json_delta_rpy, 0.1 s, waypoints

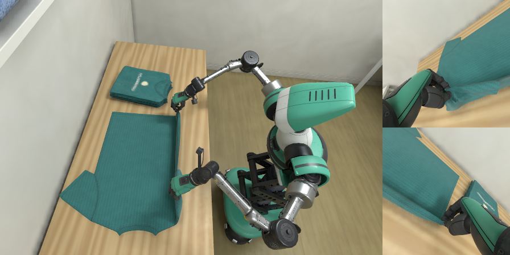R 627 -261 86, -8 -1 -100, 100 1 -8, 0, tips 11 50 120, 19 55 126, 3 58 127, -13 49 122, -28 51 110. L 614 260 160, -1 0 -100, -99 -16 1, 0, tips 18 -46 122, 22 -60 127, 3 -54 125, -13 -50 122, -28 -52 109. Base. Camera 662 675 1134, -8 -61 -79, -99 -1 11

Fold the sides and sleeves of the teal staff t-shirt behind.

{"right": {"position": {"x": 8.6, "y": -0.2, "z": 0.6}, "rotation": {"roll": -0.1, "pitch": -1.1, "yaw": 0.3}, "thumb": {"thumb_x": 6.9, "thumb_y": 15.2, "thumb_z": -7.3}, "index": {"index_x": -0.1, "index_y": -15.1, "index_z": -6.3}, "middle": {"middle_x": 1.1, "middle_y": -11.3, "middle_z": -5.8}, "ring": {"ring_x": 0.0, "ring_y": -0.1, "ring_z": 0.0}, "little": {"little_x": 0.1, "little_y": 0.0, "little_z": 0.0}}, "left": {"position": {"x": 23.8, "y": 0.2, "z": 2.5}, "rotation": {"roll": 0.0, "pitch": -0.7, "yaw": -4.0}, "thumb": {"thumb_x": 0.4, "thumb_y": -19.9, "thumb_z": -10.0}, "index": {"index_x": -2.0, "index_y": 19.5, "index_z": -7.5}, "middle": {"middle_x": 1.2, "middle_y": 4.4, "middle_z": -3.2}, "ring": {"ring_x": 0.0, "ring_y": 0.1, "ring_z": 0.0}, "little": {"little_x": 0.2, "little_y": -0.7, "little_z": 0.0}}}
